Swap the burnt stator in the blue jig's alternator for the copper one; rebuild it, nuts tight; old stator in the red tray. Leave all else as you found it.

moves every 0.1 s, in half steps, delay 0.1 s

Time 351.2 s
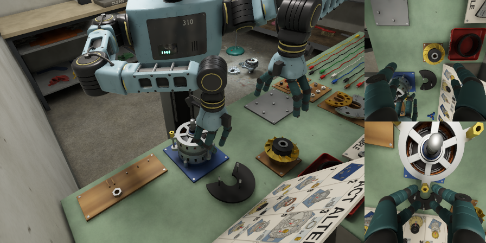C541 R512623364500600500553500585025t518479631i519520631m481518630r481482630e438571383 L558598377500600500559500419108t519562632i519438631m481438631r481563631e605545437

R499498526499346498500t500506498i500488497m500489497r500511497
R495498526499346498500t500502500i500498500m500499500r500501500
R491498524500346500500t500509497i500485495m500485495r500514495
R487500523500354500500t500502502i500498502m500499502r500501502
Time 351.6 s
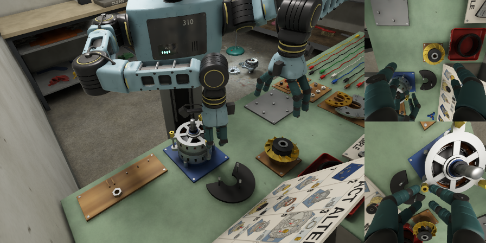C541 R512623368500600500472500596015t518483630i519515630m481514630r481486629e436570382 L558598377500600500559500419108t519562632i519438631m481438631r481563631e605545437

R489500516500394500500t500499502i500504502m500499502
R493500510500438500500t500495501m500501502r500499502
Rt500507498i500489496m500491497r500509497
R497498502t500524489i500465480m500469481r500531481
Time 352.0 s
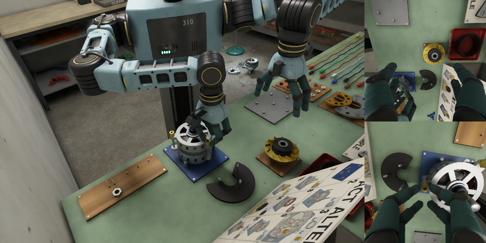C541 R511623370500600500425500566017t518483631i519516631m481511631r481489631e435570382 L558598377500600500559500419108t519562632i519438631m481438631r481563631e605545437

Rt500503500i500496500m500501501r500500501
Rt500507497i500485493m500489495r500511495
Rt500521488i500466477m500470479r500530479
Rt500533477i500454457m500458459r500542459
R498498501500502500500t500530479i500456460m500460461r500539462
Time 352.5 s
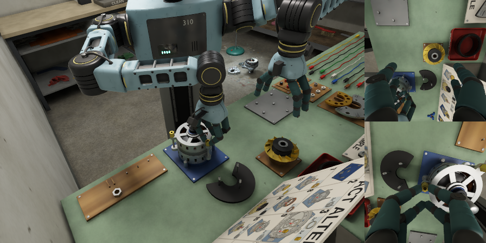C541 R511623370500600500424500565006t518489629i519511630m481504629r481495629e435570382 L558598377500600500559500419108t519562632i519438631m481438631r481563631e605545437

R498498501500506500500t500532478i500454457m500459458r500541459
R498498501500510500500t501532477i500453454m500458456r500542457
R500498500499518498500t501533476i500453453m500458455r500542456
R502498499499538498500
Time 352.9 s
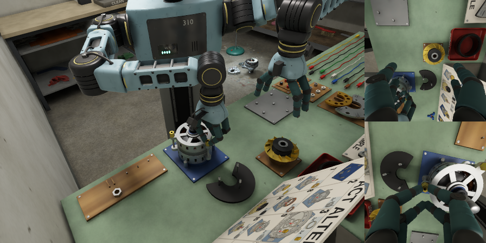C541 R511623370500600500427500568006t519489629i519511630m481504629r481496629e435570382 L558598377500600500559500419108t519562632i519438631m481438631r481563631e605545437

R504498495499562498500
R504498492500580500500
R504498489500588500500
R501498489500592500500
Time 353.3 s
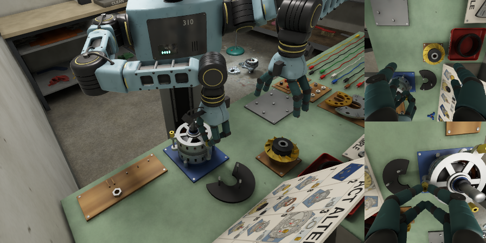C541 R512623368500600500457500591005t519489629i519511630m481504629r481496629e437570382 L558598377500600500559500419108t519562632i519438631m481438631r481563631e605545437

R500496487500592500500
R499498488498592501500
R496498488498592501500
R494496489498592501500
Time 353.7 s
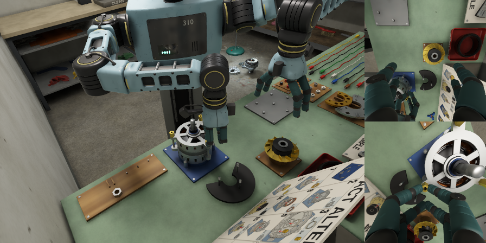C541 R513623366500600500507500600005t519489629i519511630m481504629r481496629e438570383 L558598377500600500559500419108t519562632i519438631m481438631r481563631e605545437

R493496488500594500500
R491496489499594498500
R490496490499594498500
R487496493498592501500
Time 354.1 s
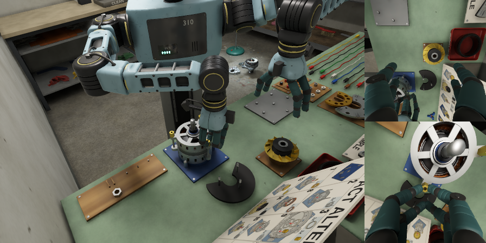C541 R512623364500600500555500584006t519489629i519511630m481504629r481496629e437571383 L558598377500600500559500419108t519562632i519438631m481438631r481563631e605545437

R487496493500592500500
R485496494500592500500
R485496497500588500500
R487496500500564500500
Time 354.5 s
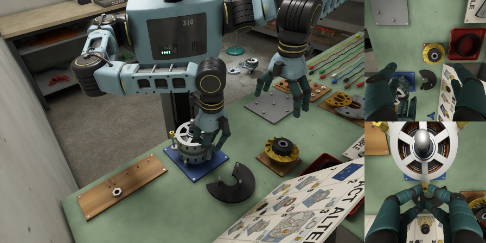C541 R510623362500600500588500547006t519489629i519511630m481504629r481496629e436571382 L558598377500600500559500419108t519562632i519438631m481438631r481563631e605545437

hold
R495496504500516500500
hold
Rt500533477i501453452
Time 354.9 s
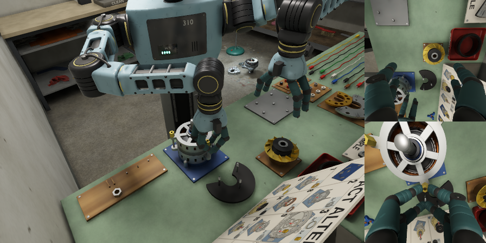C541 R509623362500600500595500532006t519489629i519511630m481504629r481496629e435571382 L558598377500600500559500419108t519562632i519438631m481438631r481563631e605545437

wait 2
R498496504501498502500t500518491i501470481m500473482r500526482
R498496504501496502500t501500500i500501500m500499500r500499500
R498496504500494500500t500498500i500502500m500502500r500498500
R498496504500492500500t500497500i500504500m500504500r500496500
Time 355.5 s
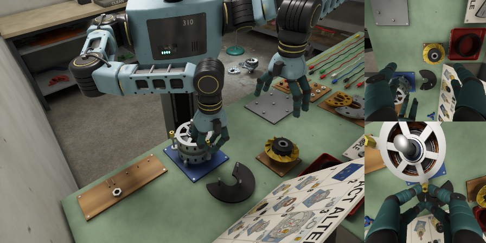C541 R509623362500600500595500532009t519487630i519512631m481506630r481493629e435571382 L558598377500600500559500419108t519562632i519438631m481438631r481563631e605545437

R500486503t500497499
R498472501
R498444501t500499500i500502500m500506500r500495500
R498422504500494500500t500499501i500502500m500508501r500493501
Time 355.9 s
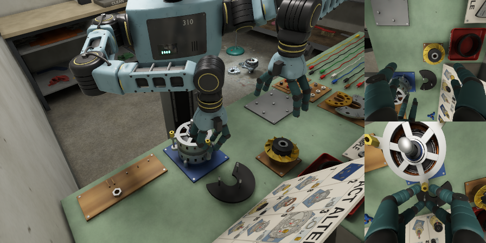C541 R509620362500600500594500535015t519484629i519515630m481509629r481491629e436569382 L558598377500600500559500419108t519562632i519438631m481438631r481563631e605545437

R501414514500464500500i500502500m500508501r500493501
R505422526498430501500t500498501i500502500m500505501r500495501
R509448541500396500500m500503501r500497501
R509472548500376500500t500499501i500501501r500498501
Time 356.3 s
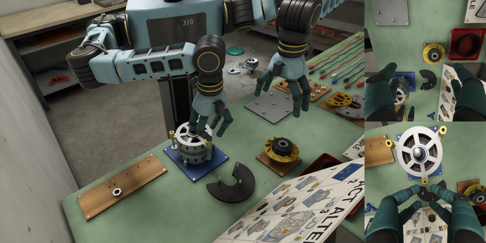C541 R510608364500600500584500555019t519482630i519518630m481517630r481484630e437564383 L558598377500600500559500419108t519562632i519438631m481438631r481563631e605545437

R507490555500364500500
R504498558500360500500m500501500
R498500560500358500500
R495500562500358500500
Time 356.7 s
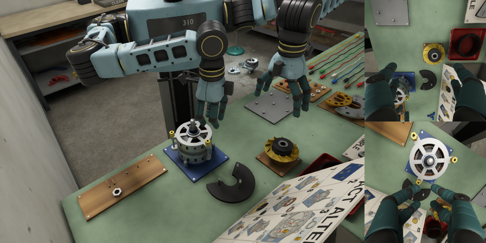C541 R512606372500600500525500597021t519482631i519518631m481518631r481482631e436564383 L558598377500600500559500419108t519562632i519438631m481438631r481563631e605545437

R489500561500358500500
R486502561500358500500
R484502558500358500500
R479502554501358502500e484492499
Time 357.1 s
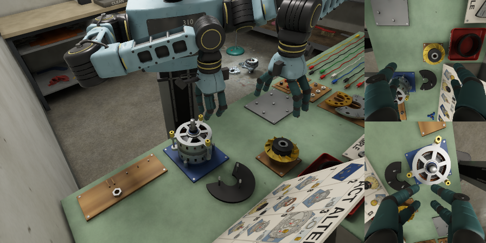C541 R510606382500600499450501586020t519482631i519518631m481518631r481482631e434564382 L558598377500600500559500419108t519562632i519438631m481438631r481563631e605545437

R476502551501358502500
R474502548501358502500
R471500545500358500500
R470500540500358500500
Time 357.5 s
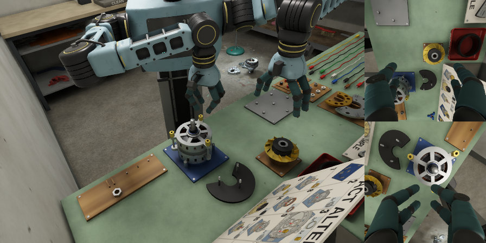C541 R507607390500600500403500526020t519482631i519518631m481518631r481482631e431564382 L558598377500600500559500419108t519562632i519438631m481438631r481563631e605545437

R470500536500358500500
R472502532501360502500
R475502527501362502500e480500500
R480502523501370502500e481484502
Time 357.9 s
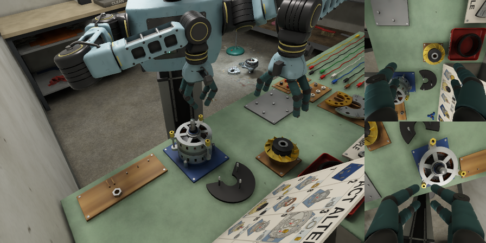C541 R503607395500600500413500451020t519482631i519518631m481518631r481482631e428565382 L558598377500600500559500419108t519562632i519438631m481438631r481563631e605545437

R485500517500404500500
R490500510500440500500
hold
hold
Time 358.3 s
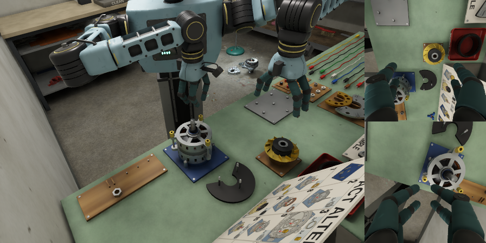C541 R501607397500600500448500414020t519482631i519518631m481518631r481482631e426563382 L558598377500600500559500419108t519562632i519438631m481438631r481563631e605546437

hold
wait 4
R497502502
hold
hold
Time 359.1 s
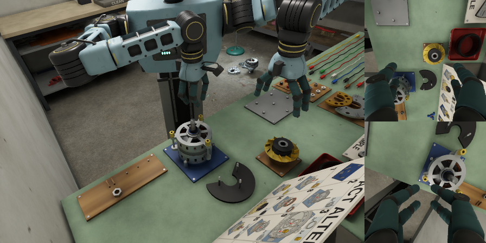C541 R500607397500600500450500413020t519482631i519518631m481518631r481482631e426563382 L558598377500600500559500419108t519562632i519438631m481438631r481563631e605546437

hold
hold
R496526498500486500500
R495552496500472500500
R493570498500470500500
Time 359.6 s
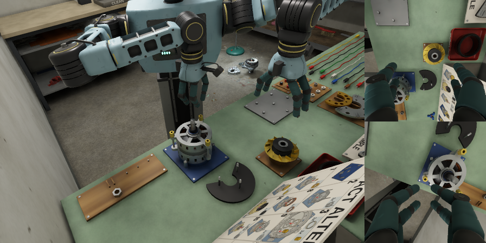C541 R500609397500600500453500412020t519482631i519518631m481518631r481482631e426565382 L558598377500600500559500419108t519562632i519438631m481438631r481563631e605546437

R494570499500478500500
R496562501
R498548501t500505500i500494500m500495500r500504500
R498532501
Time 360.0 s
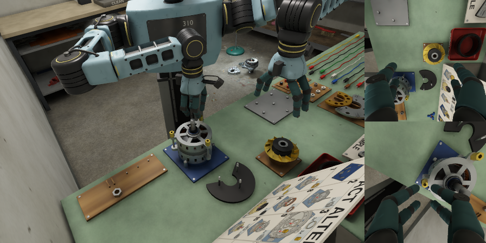C541 R500620397500600500464500407020t519482631i519518631m481518631r481482631e425570382 L558598377500600500559500419108t519562632i519438631m481438631r481563631e605546437

Rt500505500i500494500r500504500
R497506502t500505500i500495499m500495500r500504500
Rt500499500i500499500r500504500
Rt500508497i500487495m500489496r500511496
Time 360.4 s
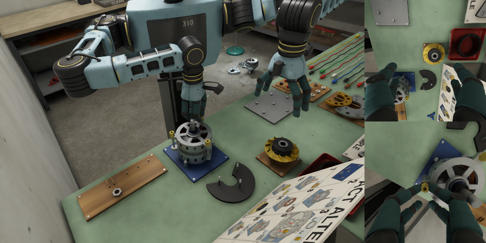C541 R500623397500600500464500407010t519487632i519513632m481512631r481487631e425571382 L558598377500600500559500419108t519562632i519438631m481438631r481563631e605546437

Rt500522488i500467480m500471482r500529482
Rt500532479i500456463m500461467r500539467
Rt500530481i500458466m500467472r500533472
R498498501500502500500r500532474
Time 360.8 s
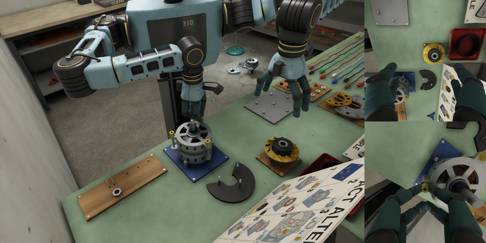C541 R500623397500600500464500407006t519489630i519511631m481505628r481495627e425571382 L558598377500600500559500419108t519562632i519438631m481438631r481563631e605546437

R498498501500504500500t500532478i500454459m500463467r500536467
R500498503500510500500t500535475i500452453m500461461r500539462
R499498506500518500500t500535473i500452451m500460459r500540460
R502498509499542498500
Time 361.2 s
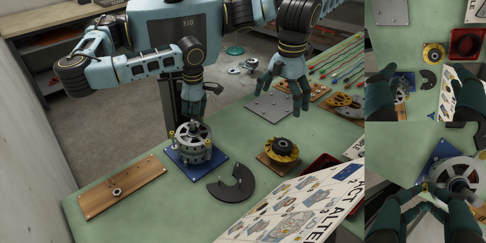C541 R500623397499600500460500408005t519489630i519511631m481504628r481495627e425571382 L558598377500600500559500419108t519562632i519438631m481438631r481563631e605546437

R504498512499566498500
R507498512499586498500
R508498514502596499500
R510498513502598499500
